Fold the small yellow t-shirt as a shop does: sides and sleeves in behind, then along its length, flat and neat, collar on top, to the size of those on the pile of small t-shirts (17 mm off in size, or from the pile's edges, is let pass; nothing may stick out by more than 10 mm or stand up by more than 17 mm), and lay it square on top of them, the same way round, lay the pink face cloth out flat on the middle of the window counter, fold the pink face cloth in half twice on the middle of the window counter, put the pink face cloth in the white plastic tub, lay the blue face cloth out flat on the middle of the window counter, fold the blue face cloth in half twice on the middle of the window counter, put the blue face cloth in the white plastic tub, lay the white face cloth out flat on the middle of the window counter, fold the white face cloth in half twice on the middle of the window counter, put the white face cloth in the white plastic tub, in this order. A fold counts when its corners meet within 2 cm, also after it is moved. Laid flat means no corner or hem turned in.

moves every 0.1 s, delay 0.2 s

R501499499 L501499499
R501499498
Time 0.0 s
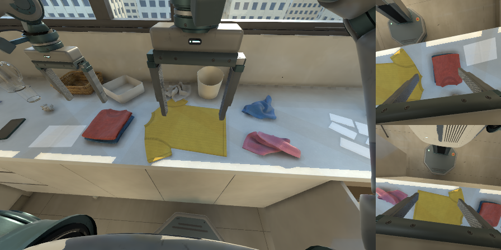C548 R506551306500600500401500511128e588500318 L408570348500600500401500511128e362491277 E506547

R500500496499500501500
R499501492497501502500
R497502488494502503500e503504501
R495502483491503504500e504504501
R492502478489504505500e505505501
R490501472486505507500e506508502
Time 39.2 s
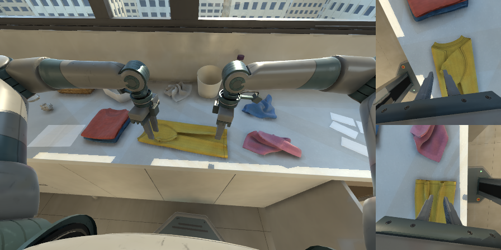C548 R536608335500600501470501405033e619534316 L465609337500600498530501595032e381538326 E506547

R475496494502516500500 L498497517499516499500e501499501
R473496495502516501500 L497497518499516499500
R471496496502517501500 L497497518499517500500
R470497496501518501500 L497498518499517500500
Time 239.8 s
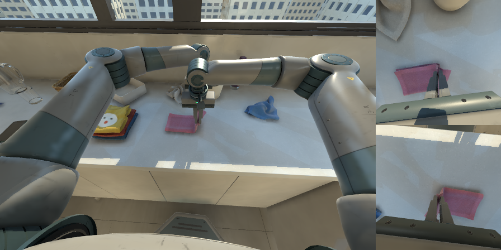C548 R516611357507599514401505510008e594539328 L518611381504599486599495491005e443540346 E506548

R476490501499500494500 L477491502499500494500
R472491501500500493500 L473491501499500493500e466500497
R472495500500500492500 L473495501499500492500
R473498500500500492500 L474498502499500492500
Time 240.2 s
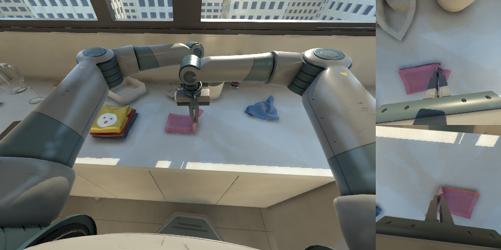C548 R511609358511599512401510510008e588536330 L513609382508599485599490491005e437540346 E506548

R475504500500500492500 L475504502499500492500
R476509501499500492500 L476509502499500492500
R478513501499500492500 L478513501500500492500
R479514500499500492500 L479514501500500492500
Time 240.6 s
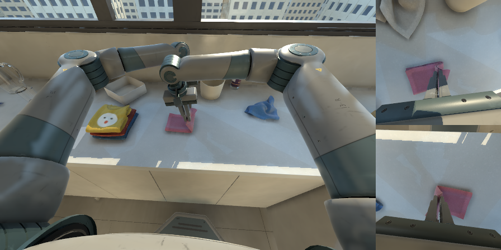C548 R503609359520597512402519510008e573534332 L504609383517597484598481491005e425541345 E506548

R480514500500499493500 L480515501500500492500
R482514500500499493500 L482514501499500492500
R483514500500500493500 L484514501499500493500
R484514500500500493500 L485513501499500493500e481514493
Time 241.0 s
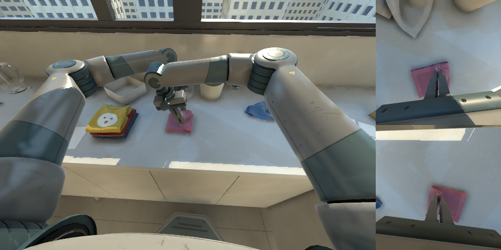C548 R495614359529595511404528509008e559537333 L497614384526595483596472491005e414547342 E506548

R485514500500500493500 L486512501500500494500
R486512499500500494500 L486511501500500494500
R487511499500500495500 L487510501500500495500
R488509499500500495500 L488510501500499495500
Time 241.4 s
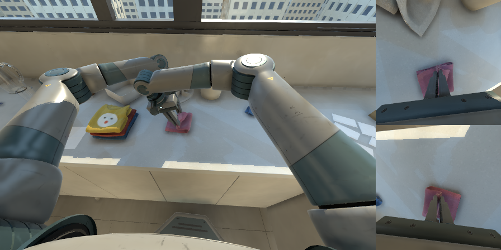C548 R490619360537592511407536509008e548540332 L492619384534592482593464491005e406552340 E506548

R489508499499500496500 L490508501500499495500
R491507499499500496500 L492507500500500496500
R494505498 L495504500
hold
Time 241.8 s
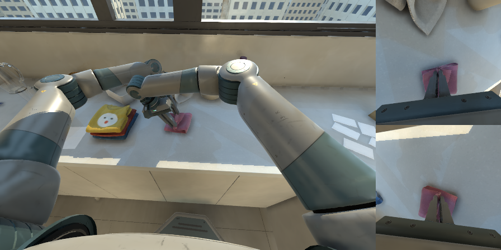C548 R485622360542590510409541509008e539543331 L488623385539590481591459492005e401556338 E506548

hold
R501500498 L501499500
hold
hold
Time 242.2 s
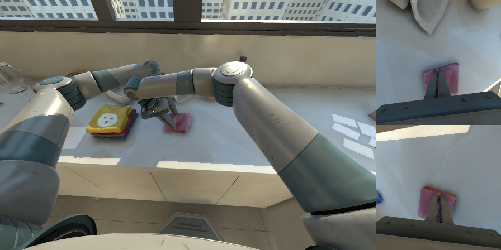C548 R484623360543590510410543509008e535544330 L487624385540590481590458491005e400557337 E506548

hold
R499499498500500503510 L499498500501499503510
R497498498500500506512e509498502 L497497500501499506515
R496498499501500508500 L496497499501500508500
R495497500501500509510 L496497499501500509510
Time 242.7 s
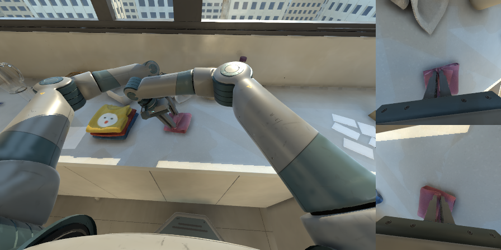C548 R484623360543590510410542509018e535544330 L486624385540590481590458492015e400557337 E506548

R494497500501500509500 L495497499502500509500
R493498500501500509500 L493498500502500509500
R491499499501500509500 L491498499501500509500
R491500500501500509500 L490499500501500509500
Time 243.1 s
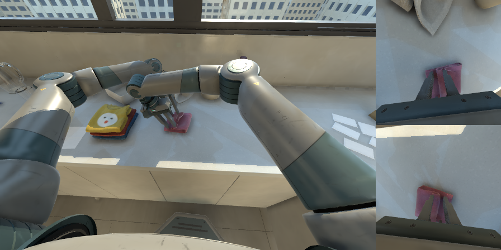C548 R482622361534593511406533509030e540543331 L485623385531593483594467491030e402554338 E506548

R489500500500500509500 L489499500501500509500e509490505
R488500500500500509500 L488500500501500509500
R487501500501500510500 L487499500501500509500
R488501500501500509500 L487500499501500509500
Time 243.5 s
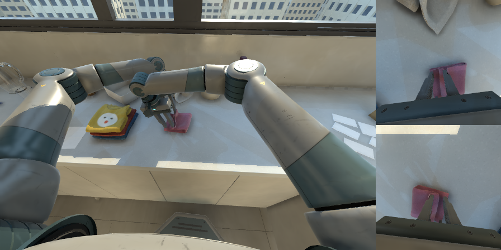C548 R479622361524596512403523509030e544544332 L481623386521596484597477491030e404551339 E506548

R490501500501500509500 L489500499501500509500
R492500499501500509500 L492499500501500509500
R495497499501500508500 L495496500500500508500
R497492499501500506500 L497491499500500506500
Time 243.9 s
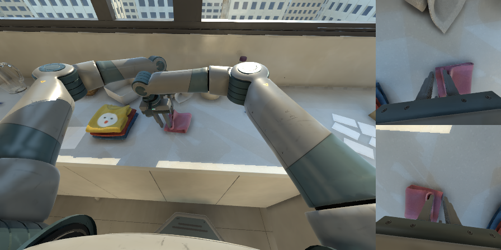C548 R474623361514598513401513509030e547545332 L477623386511598485599487491030e405548339 E506548

R498485499500500505500e507494501 L499484499500500505500
R498478499500500504500e507488500 L499478499501500504500
R499472499500500504500 L499472499501500504500
R501470499501500504500 L500471498501500504500
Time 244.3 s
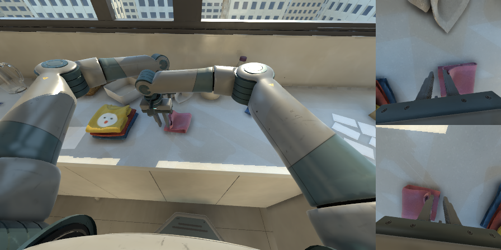C548 R472621361506599513401505510030e550546333 L475621386504599485599495491030e408545340 E506548

R501477499 L501477498
hold
hold
hold
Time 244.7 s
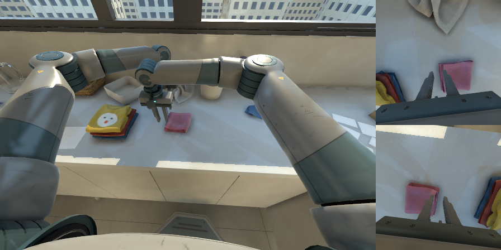C548 R472612361502599514400501510030e554540333 L475612386499599487600499491030e410540341 E506548

hold
hold
hold
hold
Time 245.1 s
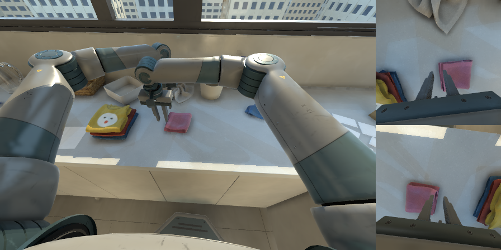C548 R472611361502599514400500510030e554540333 L475612386499599487600500491030e410540340 E506548

R502499499 L502499499
hold
hold
R502499498 L502498499
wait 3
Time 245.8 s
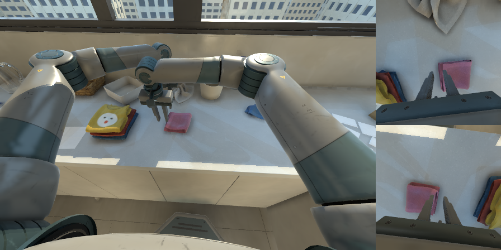C548 R472611361502599514400500509030e554540333 L475612386499599486600500491030e410540341 E506548

R503500499499500498504 L505501498e506499502
R504500499499500495511 L509502497
R506502498499500492500 L514504496
R507503498499500490509 L515505496
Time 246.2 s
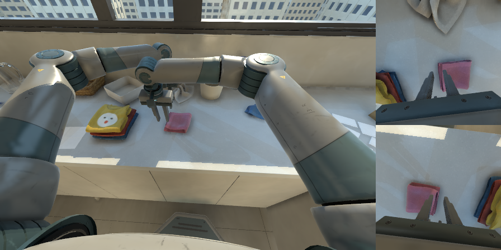C548 R473612361503599514400501510041e554540333 L476612386499599486600500491030e410540341 E506548

R508504498499500488500 L516508496
R509505498499500487509 L516509497
R509506498500500486500 L515511497
R509507498500500486500 L513512497
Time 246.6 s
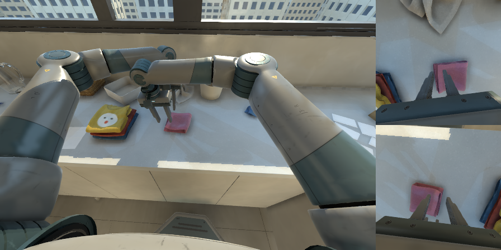C548 R475613361514598512401513509059e548539332 L480614385499599486600500491030e413540342 E506548

R506504498500500490500 L509509497e512500504
Le509491502
L502499499500500500500e507483500
R502500498500500498510 L501500498e507488501
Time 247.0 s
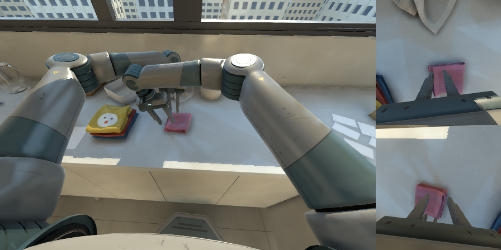C548 R477616361528595511404527509059e540540331 L484618384499599486600500491030e417542343 E506548

R503504498499500494500 L502505499e506496501
R504508499499500489500 L502511499e506503502
R504511499499500486500 L502515499e506505502
R504511499499500486500 L501515498e506504502
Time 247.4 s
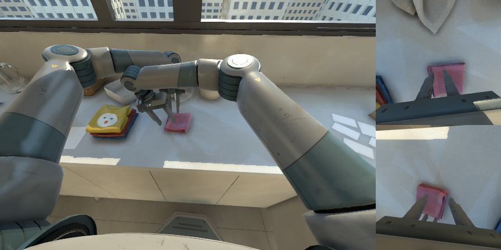C548 R478616361533594511406532509069e537540330 L485619385499599486600500491030e418537343 E506548

R505511498499500487500 L501513498
R506510498500500490500e479518493 L501509499500500500497
R507509498500500494500 L502506499500500500508
R507508498 L501504499
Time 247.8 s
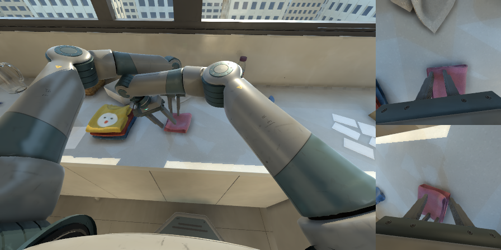C548 R479620361547588509412547509069e527543327 L485624384499599486600500491030e420538343 E506548

R506504499500500499500
hold
hold
hold
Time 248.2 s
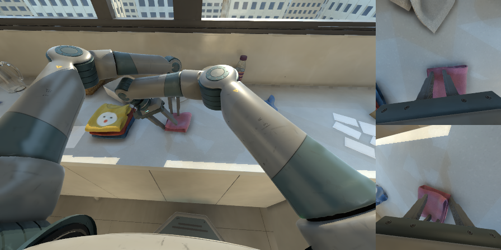C548 R481622360551586509414550508069e525545327 L485624385499599486600500491028e420538343 E506548

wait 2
L502501499501500500496
L503501499
L504501498500500500496
L505500498
L505500498500500500496
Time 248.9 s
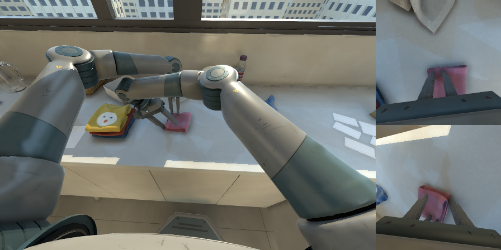C548 R481622360551586509414550508069e525546327 L485624385499599486600500491024e420538343 E506548

L505500498
L505500498500500500496
hold
L504501499500500500496
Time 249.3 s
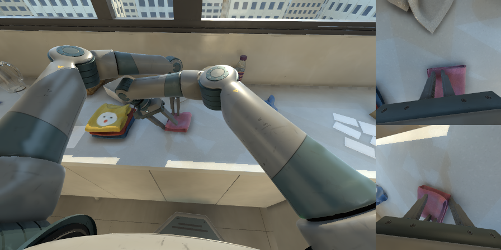C548 R481622360551586509414550508069e525546327 L486624384499599486600500491018e421538344 E506548

L504501499
L504500499500500500497
L503500498
L502500498500500500497
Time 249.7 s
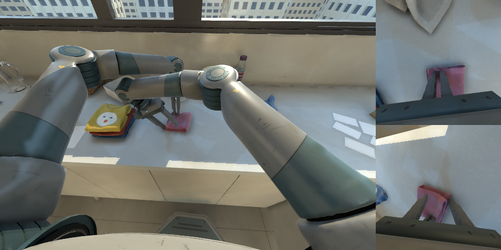C548 R481622360551586509414550508069e525546327 L488624384499599486600500491011e422538344 E506548

L501501498
hold
hold
L501496499
L501492498500500500505
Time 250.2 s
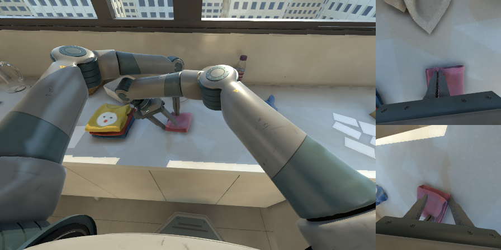C548 R481622360551586509414550508069e525546327 L488624384499599486600500491003e422538344 E506548

L501489499
L500489498
L497491499
L495493499
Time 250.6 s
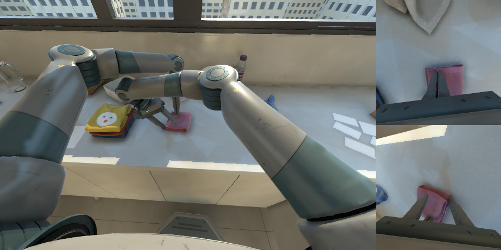C548 R481622360551586509414550508069e525546327 L488622384499599486600499491003e422537344 E506548

L492496500
L491497500
L493498500
hold
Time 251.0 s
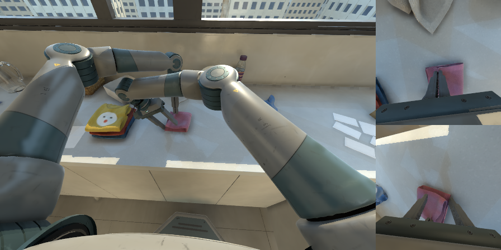C548 R481622360551586509414550508069e525546327 L486620384499599486600499491003e420536343 E506548

hold
hold
L500502497
L499504495
L498507494e499502500
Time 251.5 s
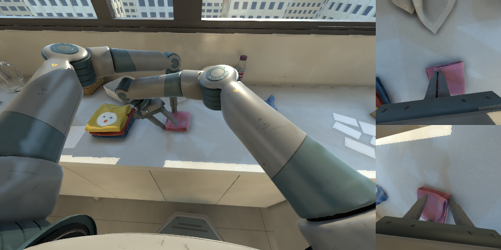C548 R481622360551586509414550508069e525546327 L485620384499599486600499491003e419536343 E506548

L498507495
L498507496
L499506498
L500505499
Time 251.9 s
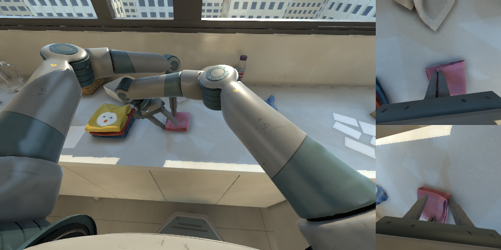C548 R481622360551586509414550508069e525545327 L484622383499599486600499491003e418536343 E506548

L501503499
hold
hold
L500501499500500501510
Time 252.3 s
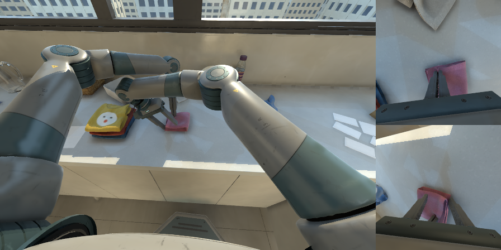C548 R481622360551586509414550508069e525546327 L484623383499599486600499491003e418537343 E506548

L499501499500500501506
L498500499
L497500499500500500504
L497500499500500500509
L496500499
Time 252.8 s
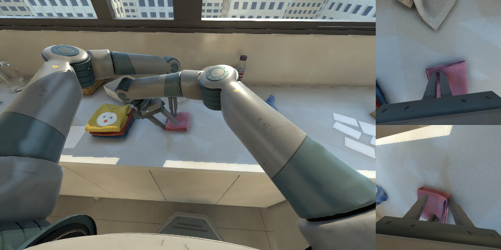C548 R481622360551586509414550508069e525546327 L483624383499599486600500491009e418538343 E506548

L497500499500500500506
L496500499
L497500499500500500505
L496500499
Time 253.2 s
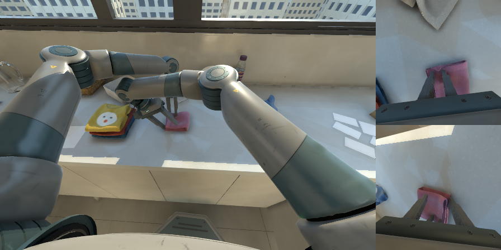C548 R481622360551586509414550508069e525546327 L482624383499599486600500491024e417538342 E506548

L497500499500500500505
L496500499
L497500499
hold
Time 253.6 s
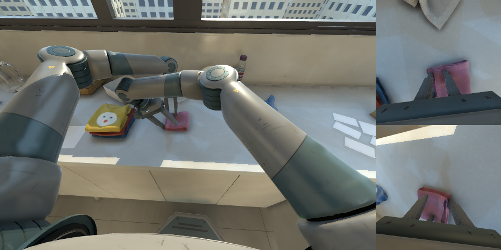C548 R481622360551586509414550508069e525546327 L481624383499599486600499491034e415538342 E506548

hold
hold
L500494499
L500490499501500501497
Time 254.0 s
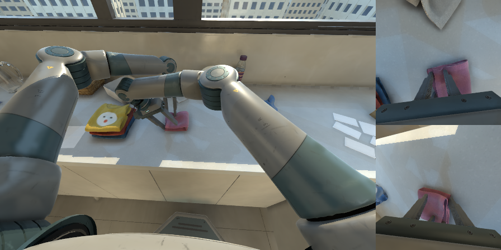C548 R481622360551586509414550508069e525546327 L480624383500599486600499491034e415538342 E506548

L500489499501499499496
L499492499500497497500
L498496500500495494500
L496498501500494493497
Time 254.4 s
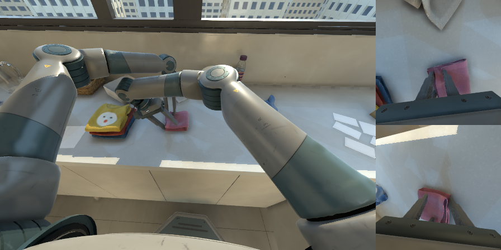C548 R481621360551586509414550508069e525545327 L480621383500599487600499491030e414537342 E506548

L495499502500494492500
L495499502500494492500
L496499502500494492500
L498501500500495494500e487505495
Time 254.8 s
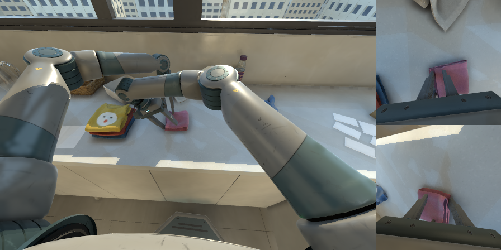C548 R481622360551586509414550508069e526545327 L478621384509599486600491498027e408538340 E506548

L499506500500497496500
L501511499
L501510499
hold
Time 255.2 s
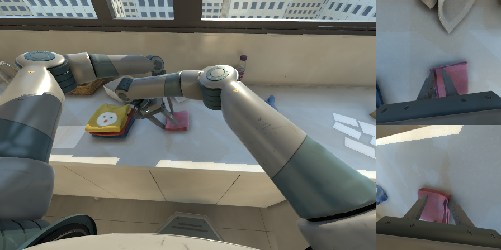C548 R481622360551586509414550508069e526546327 L477622385516598487599484503027e403540338 E506548

hold
hold
L500500499500500499496
L499500499500500497493
L498500499500500496500
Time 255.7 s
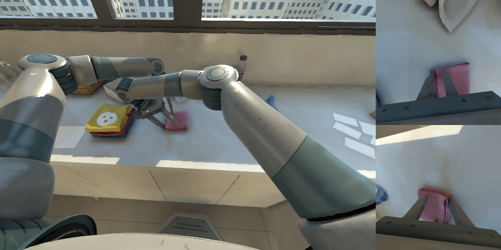C548 R481622360551586509414550508069e526546327 L477624385517598487599484503027e403541338 E506548

L498500498500500495496
L498500498500500494500
L498500498500500493500
hold
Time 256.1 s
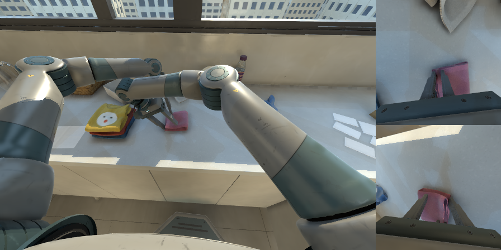C548 R481622360551586509414550508069e526546327 L477624385521597487598480503016e401543337 E506548

hold
L500499499501500499500
hold
hold
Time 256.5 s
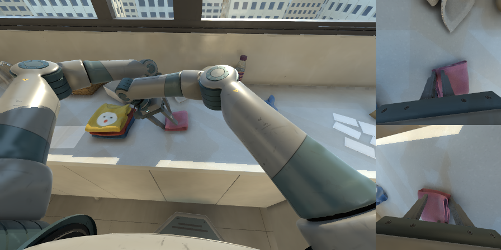C548 R481622360551586509414550508069e526546327 L476624385527595487596474503016e397545336 E506548

hold
R497494500500500501500 L500496499
R493489500501500503500 L499492499500500501506
R491485500501500507500 L499488499499500503500
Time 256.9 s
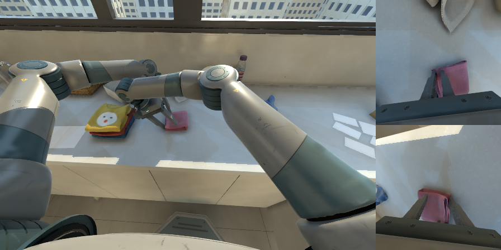C548 R481622360551586509414550508069e526546327 L476624385527595488596473503016e396545335 E506548

R493483498501500512500 L500485499499500505510
R495482498501500517500 L501484499500500508500e516483506
R497482498502500519500 L502485499500500510505
R497483497502500520500 L502485499500500511500
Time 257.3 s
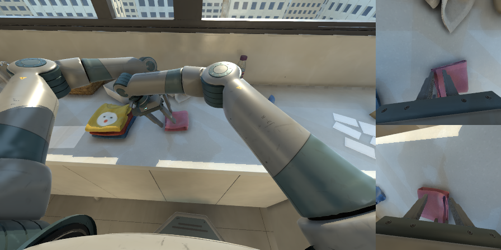C548 R478618361545589510411544509069e528543328 L475621385525596487597475504027e398543336 E506548

R497485496502500520500 L501486500499500511505
R497488496501500519500 L501488501500500511500
R498491495501500518500e542500506 L501491501500500510500
R499494496501500516500e535504505 L501493501500500509500
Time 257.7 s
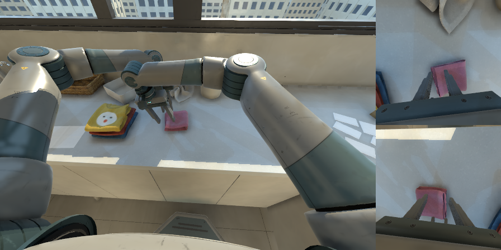C548 R477612360524596512403523509069e543539331 L475616385514598487599487504037e403536338 E506548

R500496496501500513500e531504503 L501494500500500507500
Re518507502 L501496499500500505500
R501499498500500504500 L501498499500500503503
R500499498
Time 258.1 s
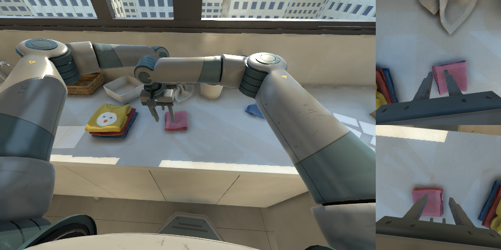C548 R476610359505599514401504510069e556540333 L475614386503599486600498504037e410533340 E506548

hold
hold
hold
hold
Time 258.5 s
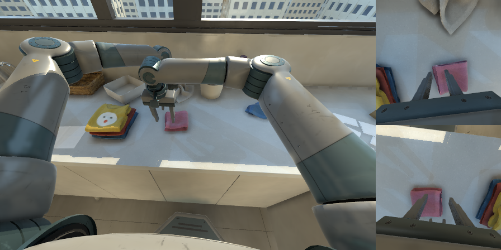C548 R476610359502599514400500510069e558541333 L476614386500599486600500504040e411532340 E506548

hold
L500499498500500498497
L500500498500499497500
L499502497500499495497
L500504497500499494493
L500507497501499493500
